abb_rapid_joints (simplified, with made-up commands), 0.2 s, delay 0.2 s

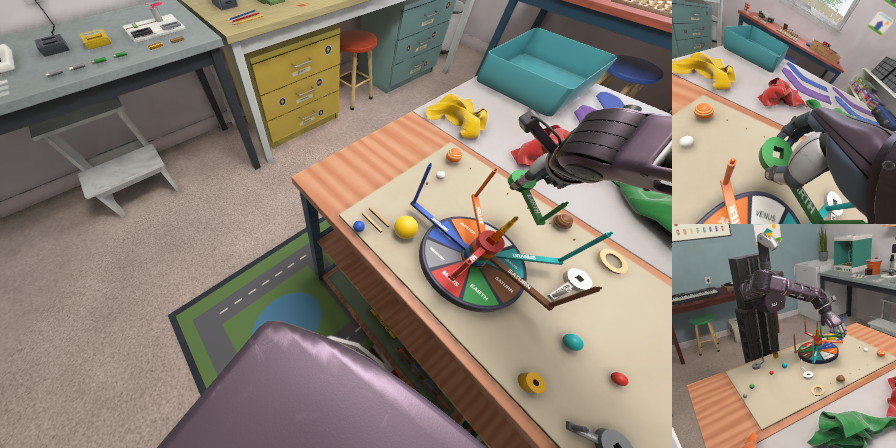R joints 115 25 -124 101 64 -59 116, 580 -54 156, 11 23 -97, 92 -40 1, 36, tips 13 15 104, 20 64 105, 4 63 105, -8 35 47, -18 35 43. Torso joints 564. Base. Camera 107 40 515, 43 32 -85, 59 -80 0
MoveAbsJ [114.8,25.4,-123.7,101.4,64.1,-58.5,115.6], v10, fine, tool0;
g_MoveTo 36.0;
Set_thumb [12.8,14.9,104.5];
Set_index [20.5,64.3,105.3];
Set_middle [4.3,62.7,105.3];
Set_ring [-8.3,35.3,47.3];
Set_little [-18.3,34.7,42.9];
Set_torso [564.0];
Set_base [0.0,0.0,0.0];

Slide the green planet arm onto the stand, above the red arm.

MoveAbsJ [128.0,28.5,-122.9,122.2,70.9,-70.5,130.7], v500, fine, tool0;
g_MoveTo 21.0;
Set_thumb [18.3,59.7,82.5];
Set_index [17.3,38.4,97.3];
Set_middle [4.3,38.6,95.3];
Set_ring [-8.3,35.7,46.6];
Set_little [-18.0,34.8,42.9];
